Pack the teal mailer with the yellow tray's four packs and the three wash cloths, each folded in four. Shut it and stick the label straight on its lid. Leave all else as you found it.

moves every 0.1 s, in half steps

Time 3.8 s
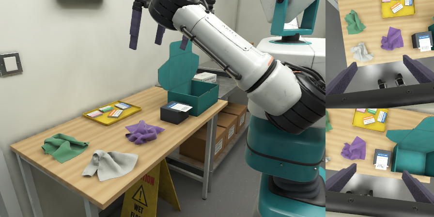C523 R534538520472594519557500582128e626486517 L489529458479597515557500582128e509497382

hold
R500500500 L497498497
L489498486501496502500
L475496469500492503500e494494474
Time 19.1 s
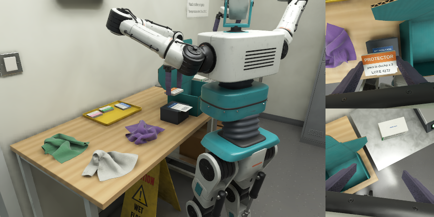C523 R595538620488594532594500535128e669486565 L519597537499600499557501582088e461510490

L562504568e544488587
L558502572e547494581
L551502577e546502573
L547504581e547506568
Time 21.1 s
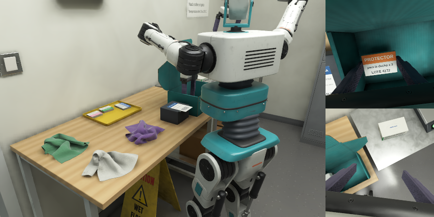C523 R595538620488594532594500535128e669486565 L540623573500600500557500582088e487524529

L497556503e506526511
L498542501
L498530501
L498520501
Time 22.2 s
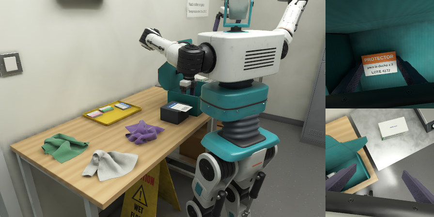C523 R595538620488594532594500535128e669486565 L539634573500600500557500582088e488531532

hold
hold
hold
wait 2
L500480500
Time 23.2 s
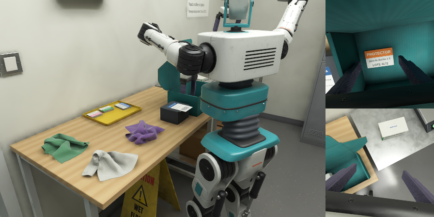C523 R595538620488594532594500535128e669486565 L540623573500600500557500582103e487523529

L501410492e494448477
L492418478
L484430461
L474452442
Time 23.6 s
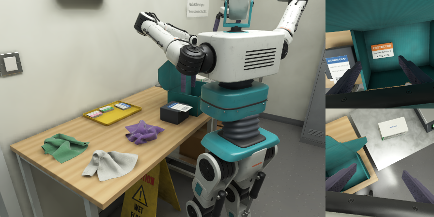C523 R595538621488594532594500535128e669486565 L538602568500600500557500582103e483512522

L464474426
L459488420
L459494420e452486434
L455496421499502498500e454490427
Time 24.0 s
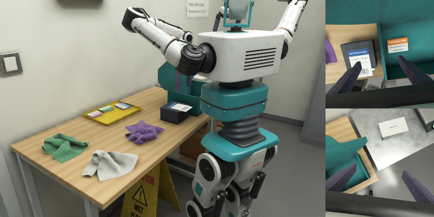C523 R595538620488594532594500535128e669486565 L531598553500600501557500582103e472508508

L449496423497506500500
L442496428498510501500
L437496435498514501500
L433496439498518501500
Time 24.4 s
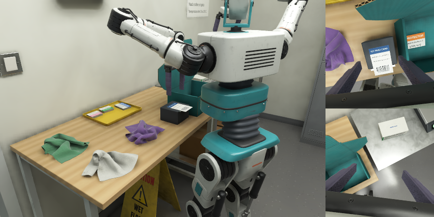C523 R595538620488594532594500535128e669486565 L519597537500600501562499579103e461510489

L430498441498520501500
L425498448498522501500
L421500456498524501500e481536400
L421504471498528501500
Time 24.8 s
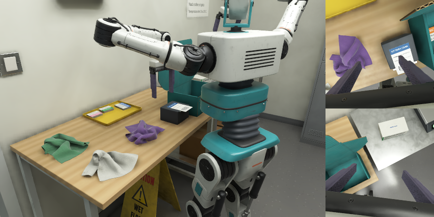C523 R595538620488594532594500535128e669486565 L503597525500600501573499568103e454519465

L420506487497532503500
L422508501497532503500
L425510512498532501500
L428510516501532502500
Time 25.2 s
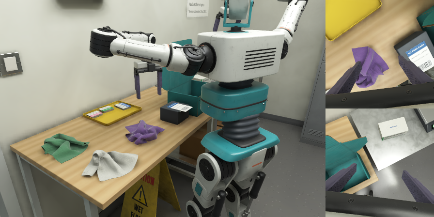C523 R595538620488594532594500535128e669486565 L486598523501600500587499549103e452526455

L431510519501532502500
L436510523500532503500
L440510528500534503500
L445510534501534502500e499492524
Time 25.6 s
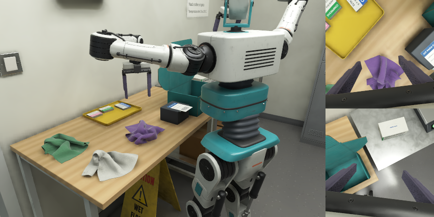C523 R595538620488594532594500535128e669486565 L470601529500600500597500522103e452528456

L452510539501532502500
L458510544501532502500
L466510548500532500500
L470510552501532502500
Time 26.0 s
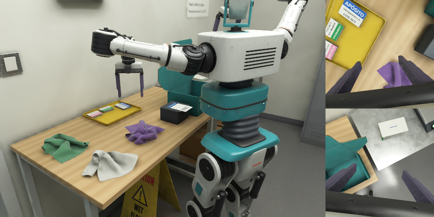C523 R595538620488594532594500535128e669486565 L460603538501600500600499498103e452526464

L471512554501532502500
L471510554501532502500
L471510554501532502500e506496552
L471510554501534502500
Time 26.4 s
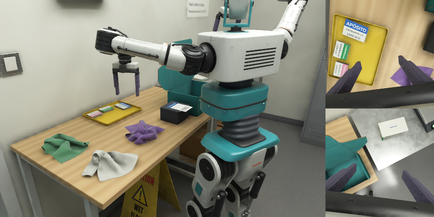C523 R595538620488594532594500535128e669486565 L454605550500600500596500473103e452526476

L471510554500534500500
L471510554500532500500
L470512552501532502500
L471512554501532502500
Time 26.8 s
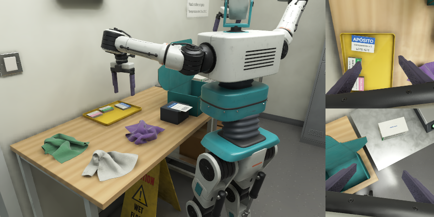C523 R595538621488594532594500535128e669486565 L448608562501600499586499450103e455528489

L471516557501532502500
L472532558501530502500e524520562
L475546556501524502500
L483546542501514502500
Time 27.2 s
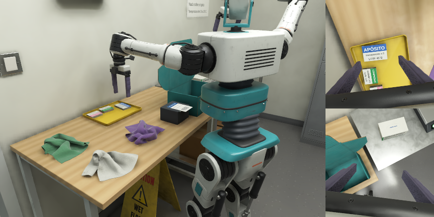C523 R595538620488594532594500535128e669486565 L442614575501600499573499432103e460534503

L493540526
L497524512
hold
hold
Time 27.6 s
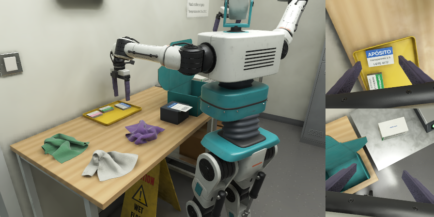C523 R595538620488594532594500535128e669486565 L441620578500600500572500430103e463538508

hold
L499508498
L499520498
L500532500
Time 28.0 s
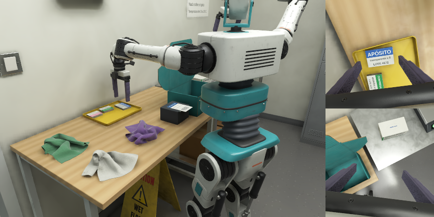C523 R595538620488594532594500535128e669486565 L441622578500600500572500430103e463539508

L501540502
L502544499
L500542497
L499534498
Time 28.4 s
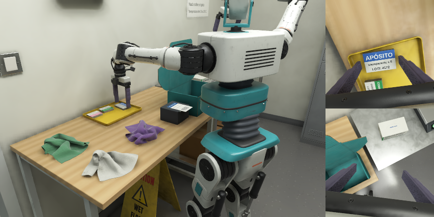C523 R595538621488594532594500535128e669486565 L441630578500600500572500430103e463544509

L500524500
L500512500
hold
L500500500
hold
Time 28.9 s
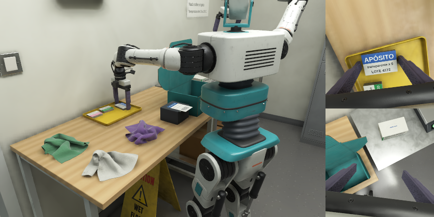C523 R595538620488594532594500535128e669486565 L441634578500600500572500430103e463546509

L500500500500500500497
L500500500500500500496
hold
L500500500500500500497
hold
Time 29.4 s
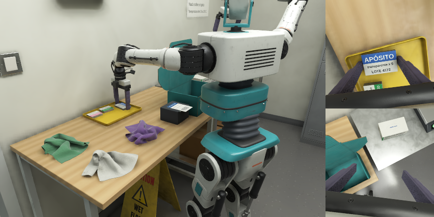C523 R595538620488594532594500535128e669486565 L441634578500600500572500430096e463546509

L500500500500500500497
hold
L500500500500500500497
hold
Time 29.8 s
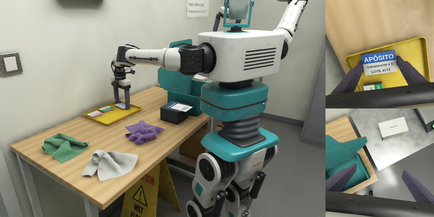C523 R595538620488594532594500535128e669486565 L441634578500600500572500430090e463546509

L500500500500500500497
hold
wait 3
L500480500e497484497
L502458499e494470492
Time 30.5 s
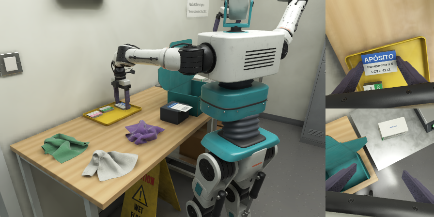C523 R595538621488594532594500535128e669486565 L441633578500600500572500430089e463545509

L504434492500496500500e488458479
L509424482500490500500e482454465
L517434463500480500500e476452450
L526452449500472500500
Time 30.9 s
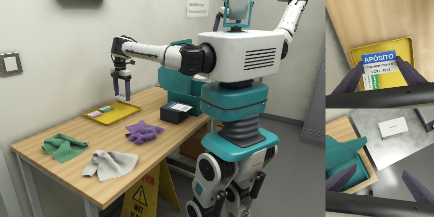C523 R595538621488594532594500535128e669486565 L443618573499600500577501437089e459535501

L529466441499468498500
L531476439499466498500
L529480441499466498500
L529480441499468498500
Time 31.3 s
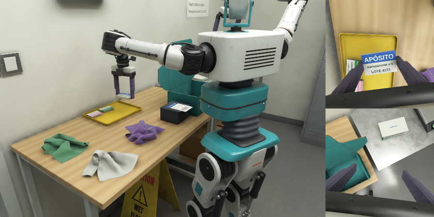C523 R595538621488594532594500535128e669486565 L450612560499600501591501458089e454529487

L529480441499468498500e491482441
L529480443499468498500e494484441
L531480442499468498500e495490443
L529480441499468498500
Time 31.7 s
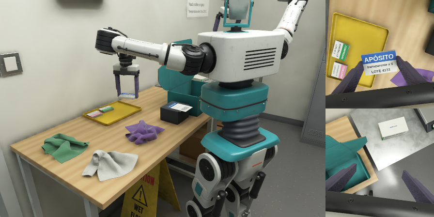C523 R595538621488594532594500535128e669486565 L456607547499600501598501481089e452526473

L531480442499468498500
L532482444499468498500
L534482447499468498500
L538482452499468498500
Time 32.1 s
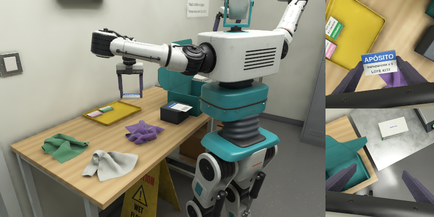C523 R595538620488594532594500535128e669486565 L463603535500600501600500506089e452527460

L546484458499468498500
L552486466499466498500e504494476
L559486471499466498500
L564488477499468498500
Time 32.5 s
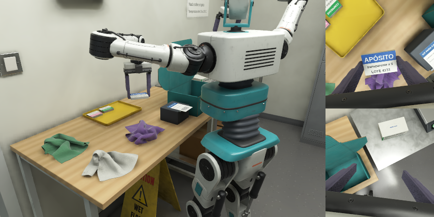C523 R595538620488594532594500535128e669486565 L474600527500600501595500531089e452527454

L566490480499468498500
L570490482499468498500
L574490487499468498500
L575490494500468500500
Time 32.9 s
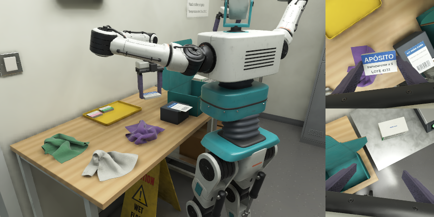C523 R595538620488594532594500535128e669486565 L489597523500600500585500553089e453524457

L577494507499468498500e508458558
L582496522499470498500
L582500535499474498500
L579502544500478497500
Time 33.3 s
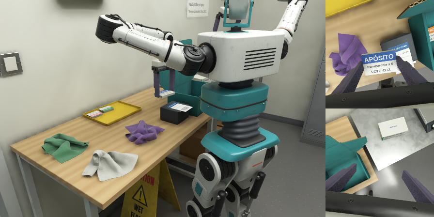C523 R595538620488594532594500535128e669486565 L507597526499600499571501571089e456514474

L577502551502480499500
L575504555502482499500e544468600
L573504556502484499500e549474594
L570502559502488499500e552484587
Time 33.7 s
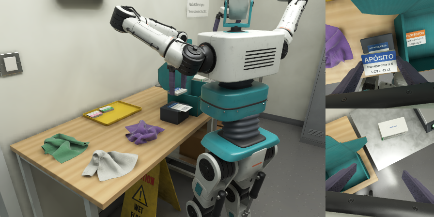C523 R595538620488594532594500535128e669486565 L522597536499600500561501579089e466507497

L568502563500492497500e552492581
L565502566e554498574
L563504565502498499500
L563504565
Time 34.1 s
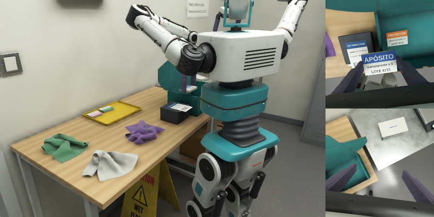C523 R595538621488594532594500535128e669486565 L539598551499600499557501582089e479507514

L561510566
L556524560
L542548546
L527570530e533534538
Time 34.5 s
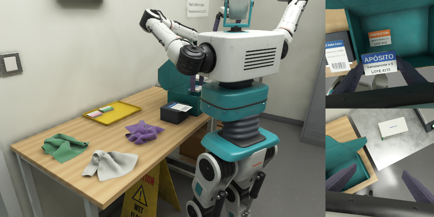C523 R595538621488594532594500535128e669486565 L551604564499600499557501582089e491512527

L513584516e521538529
L504586505e510542522
L500572500e505536516
L499550498e506524511
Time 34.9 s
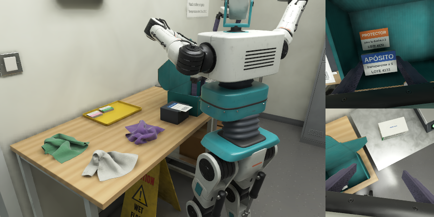C523 R595538621488594532594500535128e669486565 L553622566500600499557501582089e495521533

L502526499
L500508500
hold
hold
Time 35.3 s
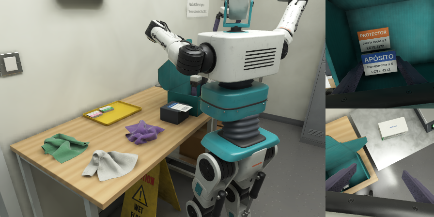C523 R595538620488594532594500535128e669486565 L553625566500600500557500582089e495522533

L500508500
L500518500
L500528500
L500534500
